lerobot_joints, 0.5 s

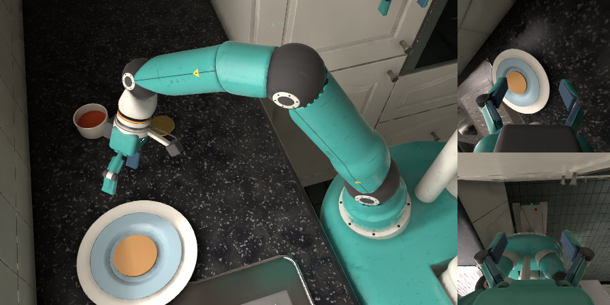R joints -33 21 85 -17 85 36, 430 -61 233, 0 0 -100, 0 -100 0, 96. L joints 54 11 92 -45 58 22, 231 678 113, -24 39 -89, 76 -50 -42, 92. Torso joints 530. Camera -282 608 859, 55 -18 -81, -30 -95 1
{"right_j1.pos": -32.7, "right_j2.pos": 21.4, "right_j3.pos": 85.1, "right_j4.pos": -16.8, "right_j5.pos": 84.9, "right_j6.pos": 35.9, "right_grip.pos": 100, "left_j1.pos": 53.6, "left_j2.pos": 10.6, "left_j3.pos": 91.9, "left_j4.pos": -44.7, "left_j5.pos": 57.5, "left_j6.pos": 21.6, "left_grip.pos": 96, "t1.pos": 529.5}

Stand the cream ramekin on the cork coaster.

{"right_j1.pos": -32.7, "right_j2.pos": 21.4, "right_j3.pos": 85.1, "right_j4.pos": -16.8, "right_j5.pos": 84.9, "right_j6.pos": 35.9, "right_grip.pos": 100, "left_j1.pos": 50.2, "left_j2.pos": 22.0, "left_j3.pos": 72.2, "left_j4.pos": -29.7, "left_j5.pos": 54.2, "left_j6.pos": 12.3, "left_grip.pos": 100, "t1.pos": 529.6}
